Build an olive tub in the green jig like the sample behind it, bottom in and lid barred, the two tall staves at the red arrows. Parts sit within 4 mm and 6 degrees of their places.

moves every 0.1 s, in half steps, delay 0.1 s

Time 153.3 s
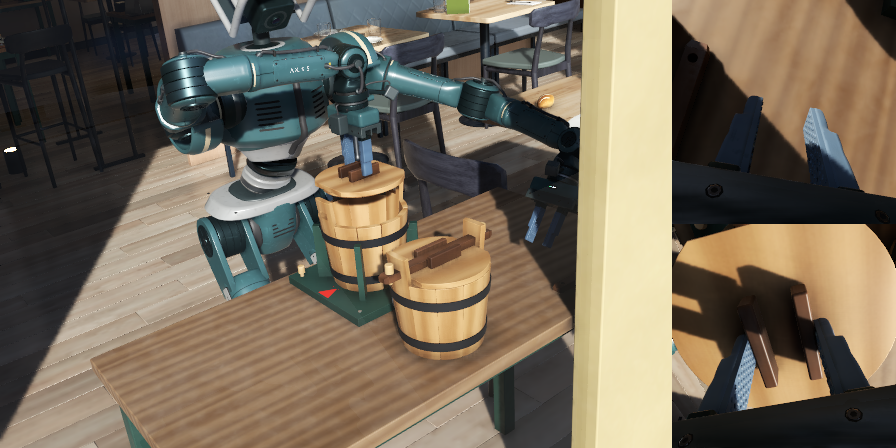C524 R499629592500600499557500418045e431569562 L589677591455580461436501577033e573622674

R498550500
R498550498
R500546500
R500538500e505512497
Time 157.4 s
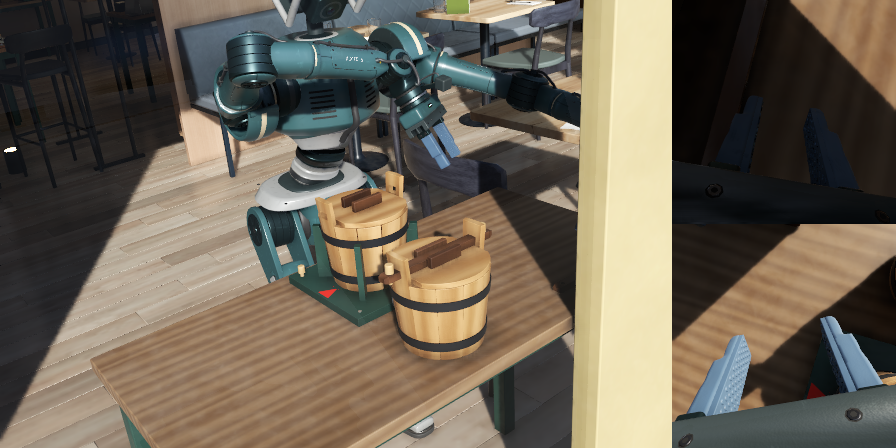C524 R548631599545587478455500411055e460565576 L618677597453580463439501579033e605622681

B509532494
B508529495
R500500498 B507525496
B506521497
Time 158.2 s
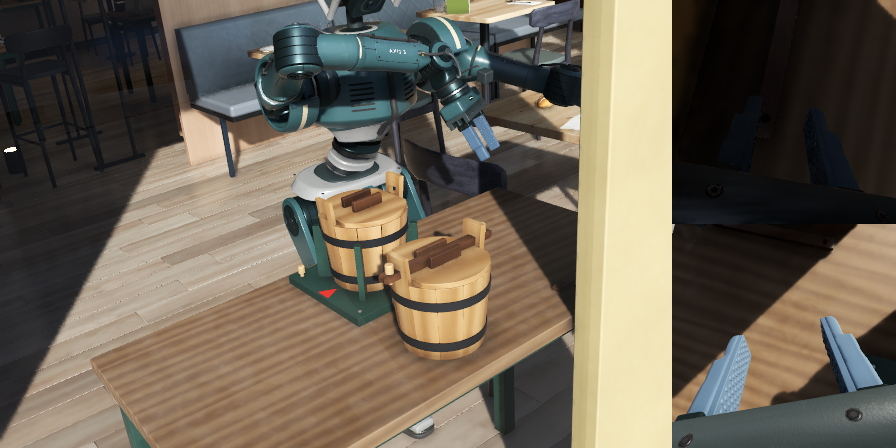C524 R567631604544587477453500412055e478565583 L637677600452580464441501581033e627622684

hold
hold
hold
hold
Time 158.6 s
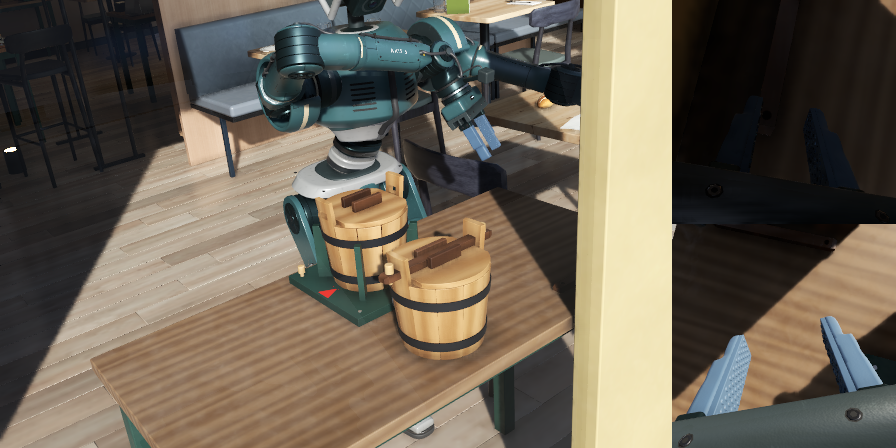C524 R568631604544587477453500412055e479565583 L637677600452580464441501581033e627622685

L502516491
L505534485
L503542485500502500500
L502542489
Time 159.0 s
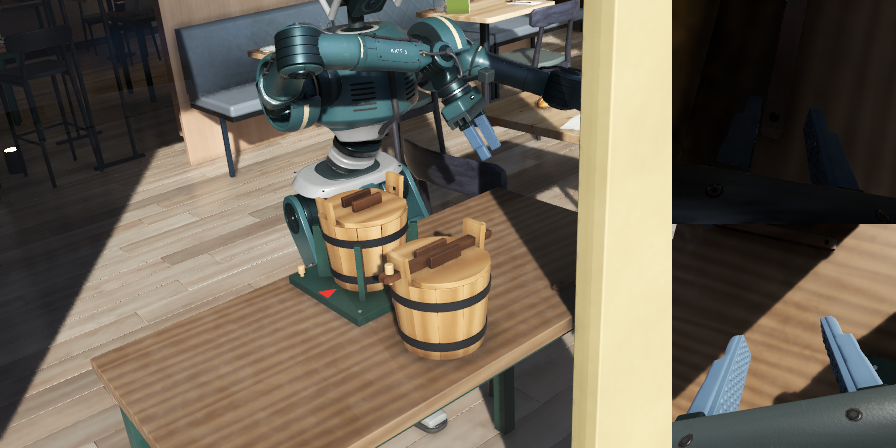C524 R568631604544587477453500412055e479565583 L638681599452580464441501581033e625623681

L501542494
L502538498500500500467
L502522500
hold
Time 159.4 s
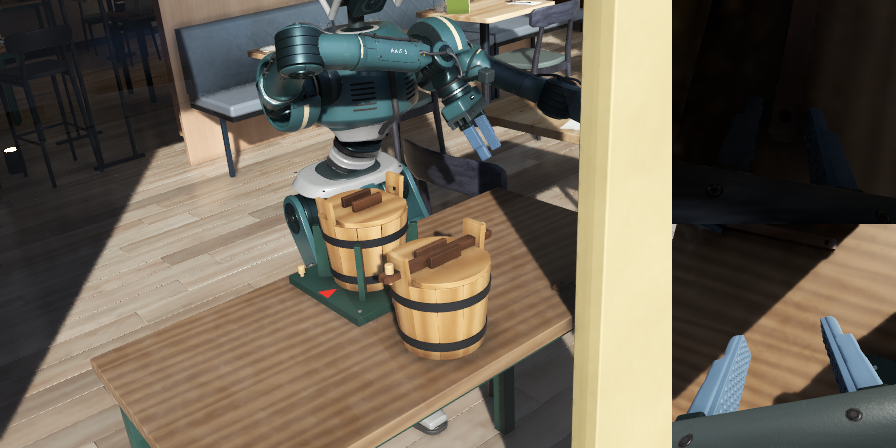C524 R568631604544587477453500412055e479565583 L638689597451580464442501581029e621626675

hold
hold
hold
L500500500
L500482500
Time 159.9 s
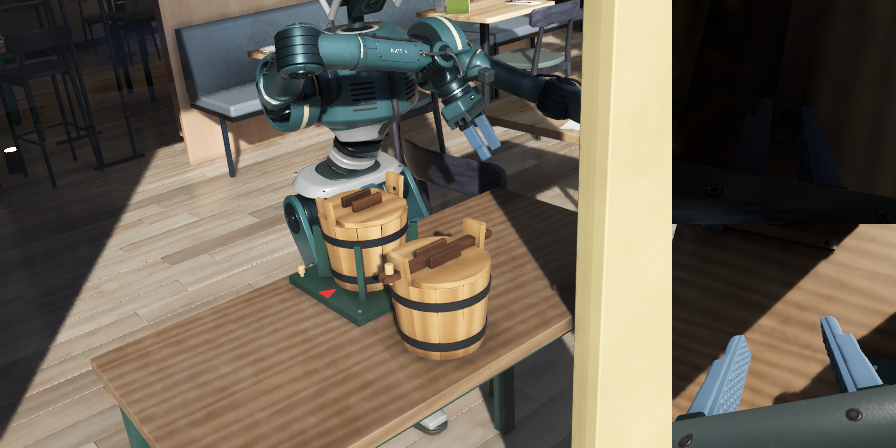C524 R568631604544587477453500412055e479565583 L638689598451580464442501581020e620626674

L500456500
L501420504
L502398512e536458544
L506390531e538454557
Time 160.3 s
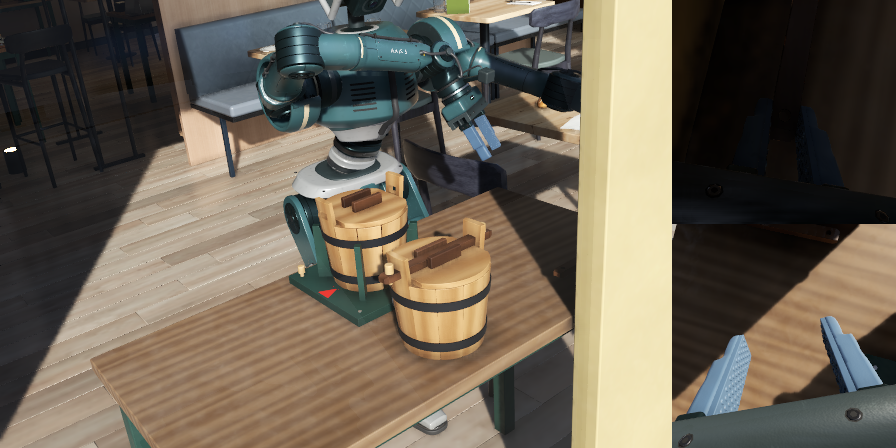C524 R568631604544587477453500412055e479565583 L638681598452580464442501581020e624623679

L509394553500502502500e535456572
L514410579500504502500
L518426596
L519446610500506502500
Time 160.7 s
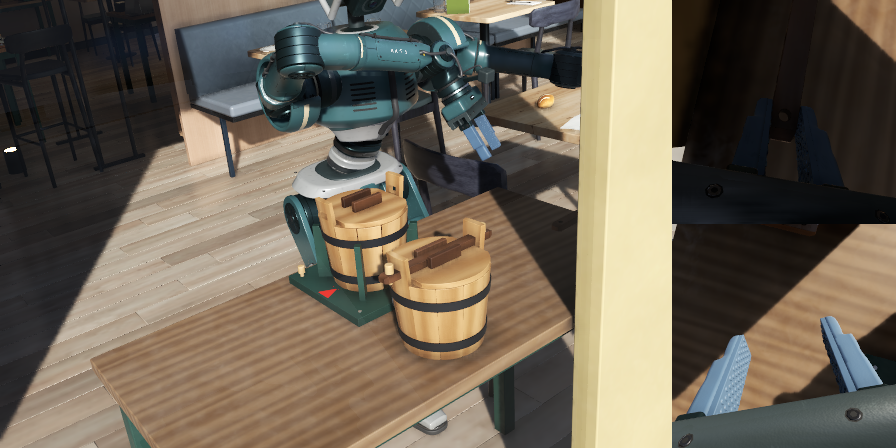C524 R568631604544587477453500412055e479565583 L641657611452580465443501582020e632614694

L520456616
L519464612500506502500
L518468605
L515476581500504500500
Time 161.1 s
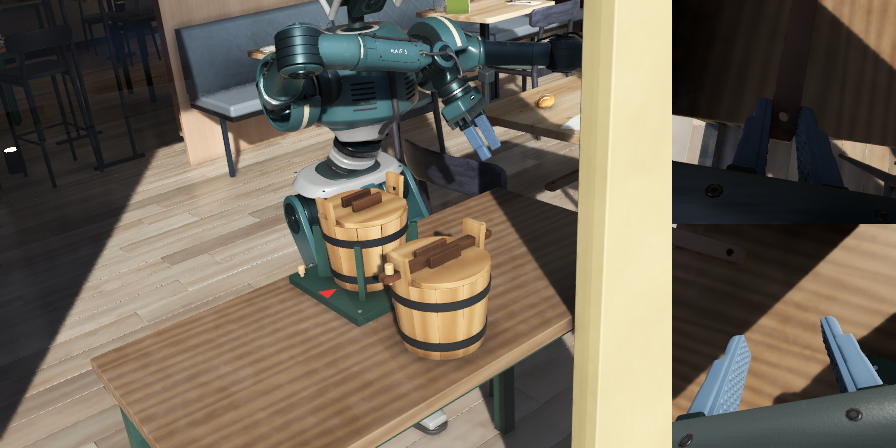C524 R568631604544587477453500412055e479565583 L644648635450580467446501584020e634610716

L512482557
L506492529
L502498510
L500500500
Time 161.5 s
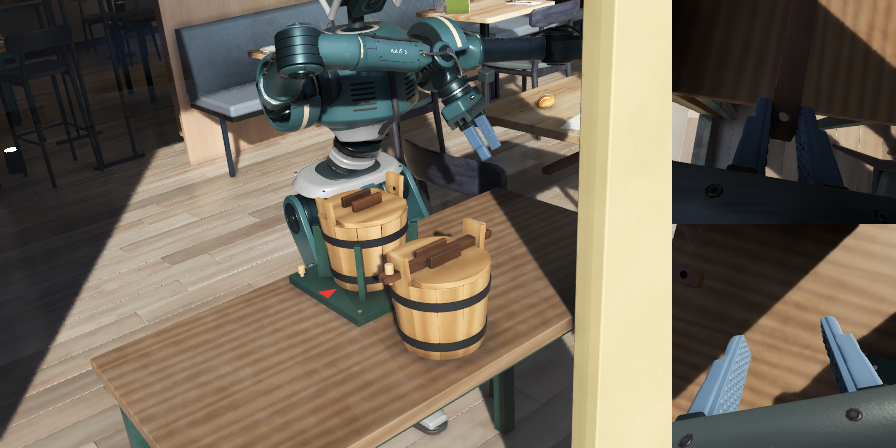C524 R568631604544587477453500412055e479565583 L646644646450580468446501584020e634607726

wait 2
B499497500
B496493501
B493488502
B491484503
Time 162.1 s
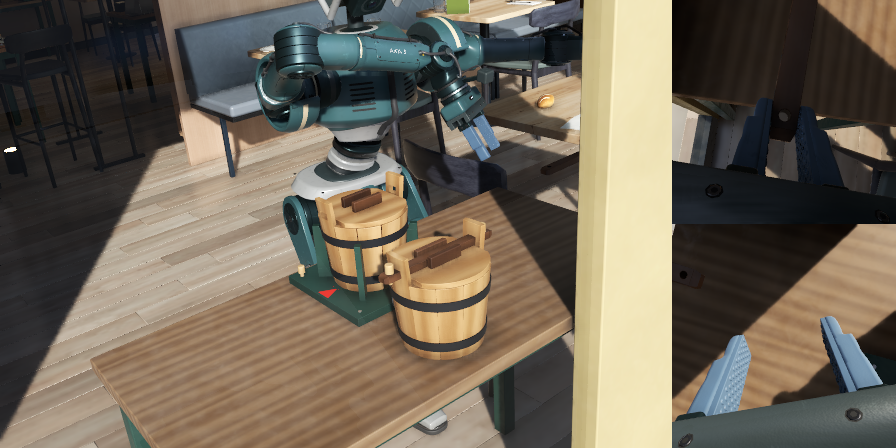C524 R567631604544587477453500412055e477565583 L645645645450580468446501584020e632607726

B488479503
B486475504
B484471504
B483468505
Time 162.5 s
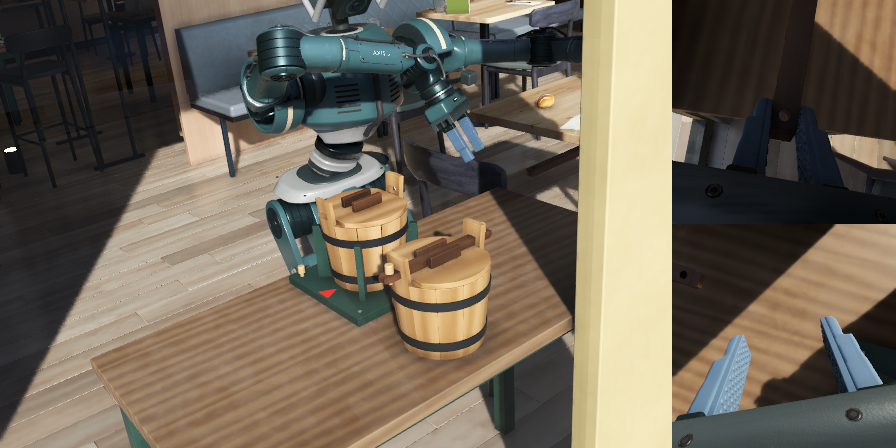C524 R558631604544587477454500411055e469565583 L636645646450580467446501584020e622607727

B481466505
B480464505
B479463505
B479462506
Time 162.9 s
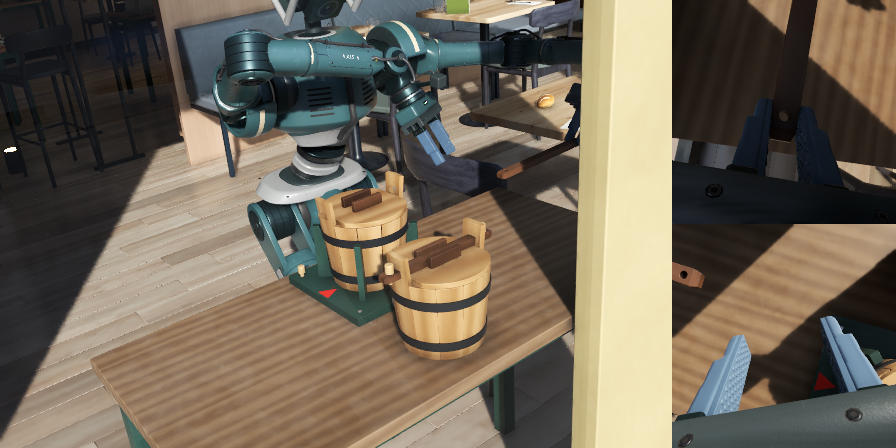C524 R542631604545587478455500411055e454565581 L620645647451580466444501583020e605607727

B479462506
B480463506
B481465505
B482467505
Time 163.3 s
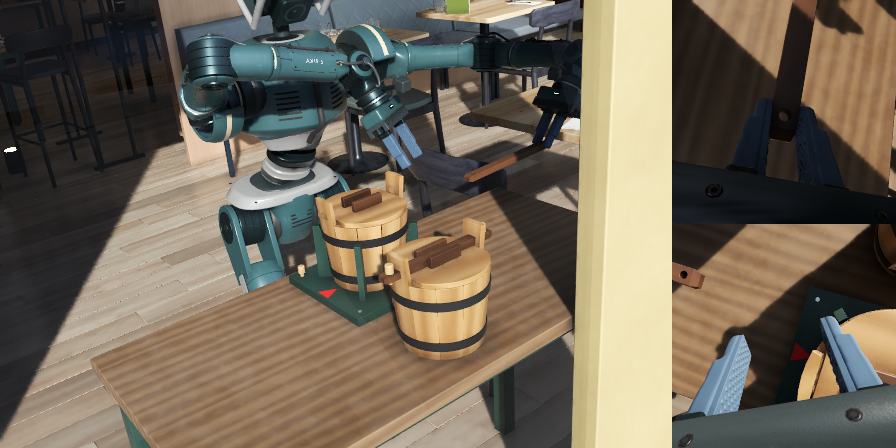C524 R525631604545587479456500410055e437565579 L602644649451580465443501582020e586607728

B483469505
B484471505
B486475504
B488480503
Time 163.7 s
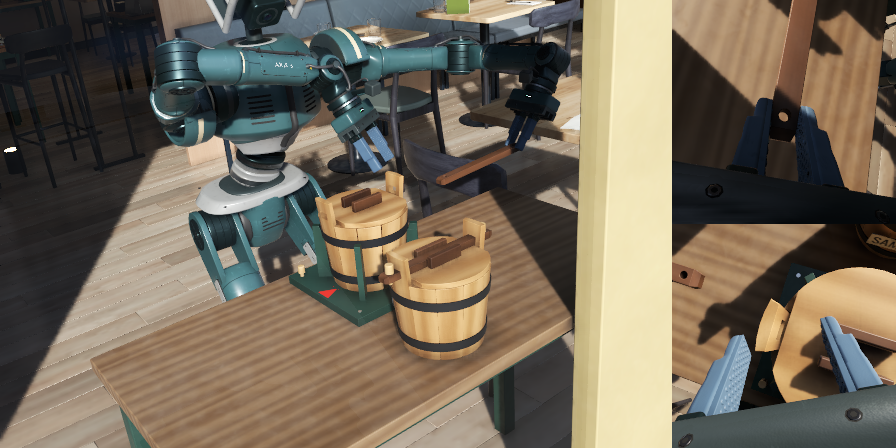C524 R511631603545587479458500409055e423565578 L587644649452580465442501581020e570607729

B491484502
B494489501
B497494501
hold
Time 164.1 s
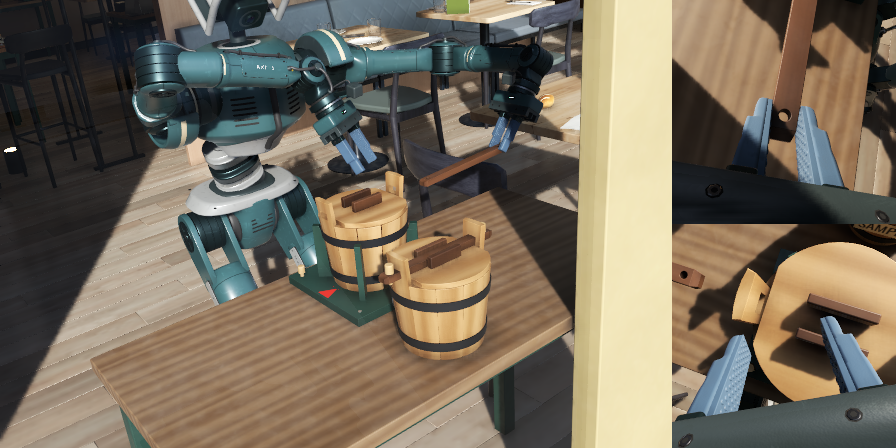C524 R503631603546587480458500409055e416565577 L579644649452580464441501581020e561607729

hold
hold
hold
L481500488496500503500
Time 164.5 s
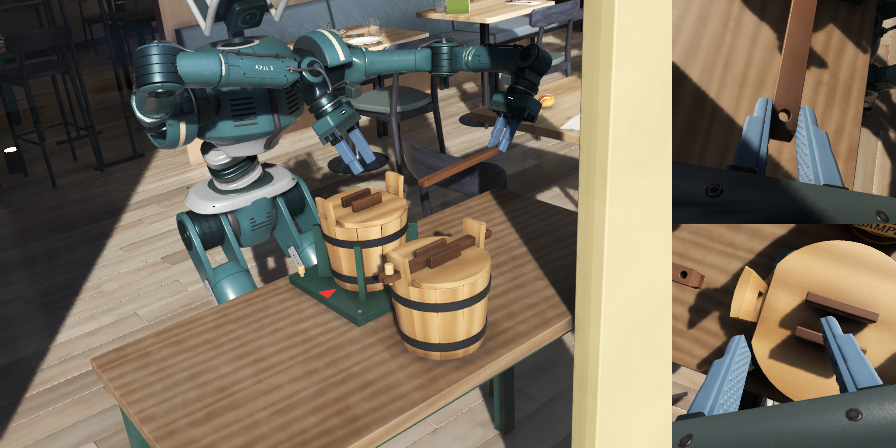C524 R503631603545587480459500409055e416565577 L579645649452580464441501581020e561607729

L462500475495502507500
L455500470
L457500472498500502500
L465500477498500502500
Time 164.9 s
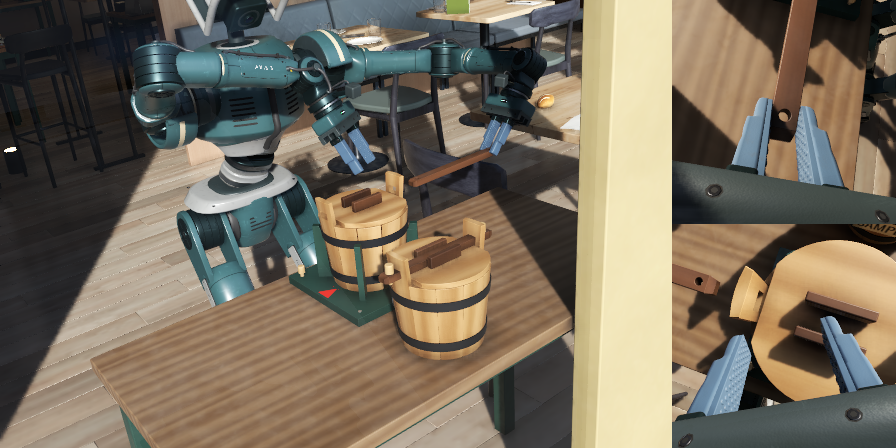C524 R503631603545587480459500409055e416565577 L573644645450578463442501581020e561608728

L471498479
L471500479
L469500478
L459500472
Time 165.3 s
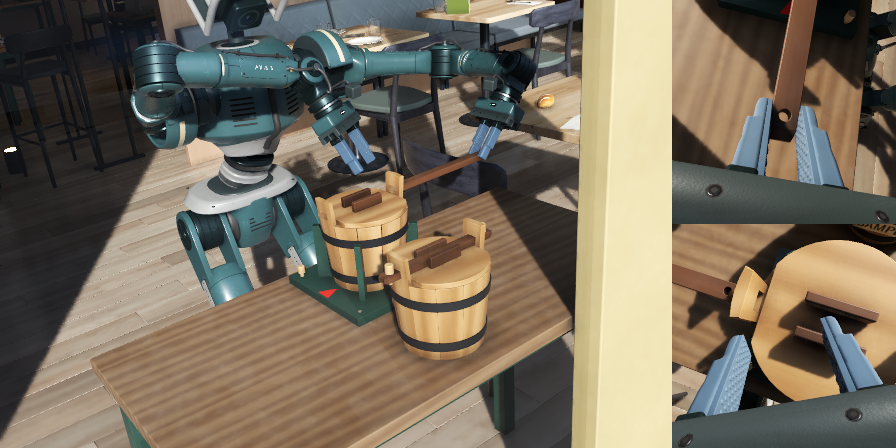C524 R503631603545587480459500409055e416565577 L566645640449578463442501581020e561609727

L445500462
L431500451
L418498441e505506466
L416498438e506506458
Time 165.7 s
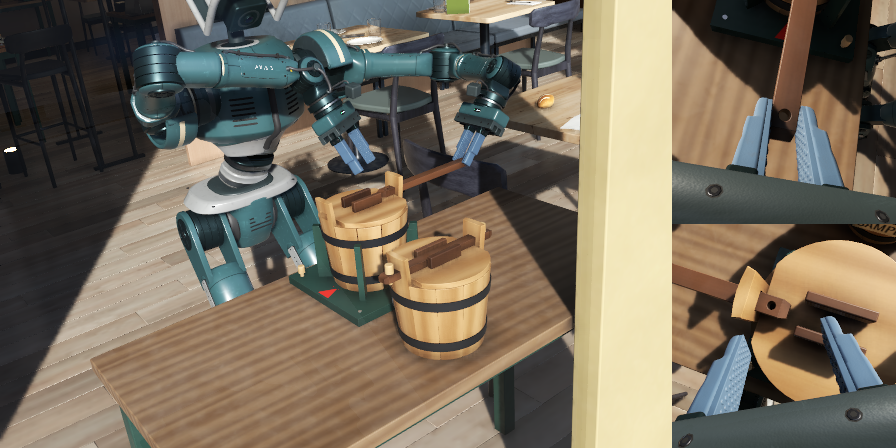C524 R503631603545587480459500409055e416565577 L555645632449578463442501581020e562611724

L418498441e505506454
L431500453
L448500464
L472500481
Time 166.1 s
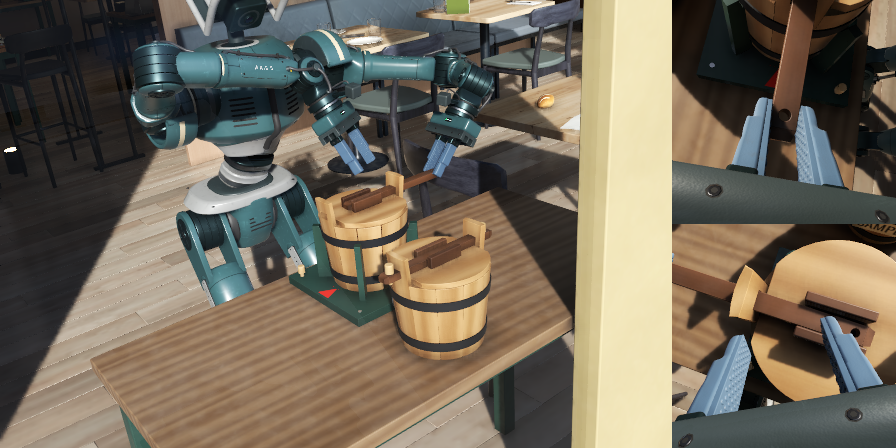C524 R503631603545587480459500409055e416565577 L538645620449578463442501581020e563612714

hold
hold
hold
hold
L490500492
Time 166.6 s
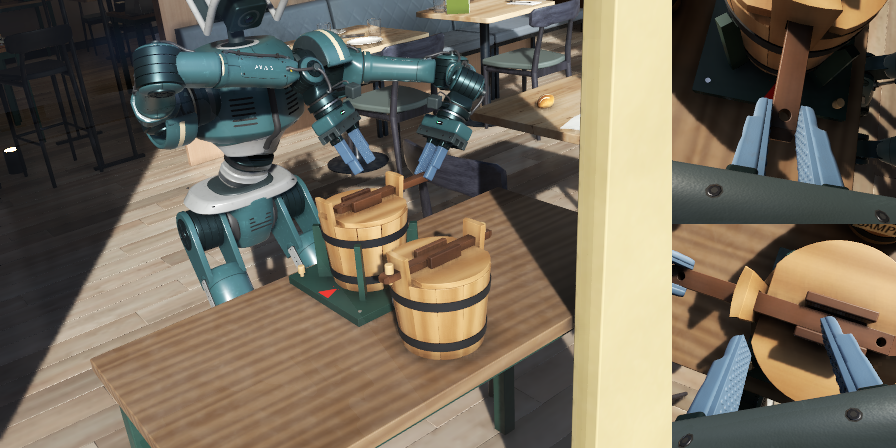C524 R503631603545587480459500409055e416565577 L534645617449578463442501581020e563613712

L480500484
L476500481
L476500481
L471500479
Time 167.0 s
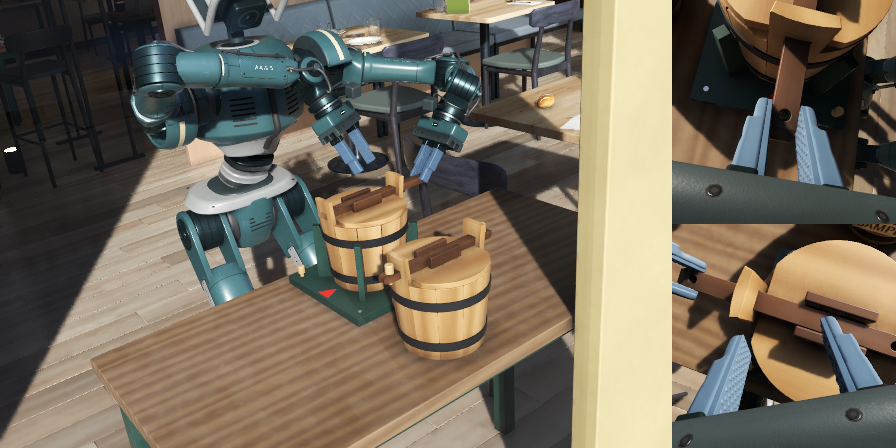C524 R503631603545587480459500409055e415565577 L531645615449578463442501581020e563613709

L467500476
L466500474
L469498478
L481498486
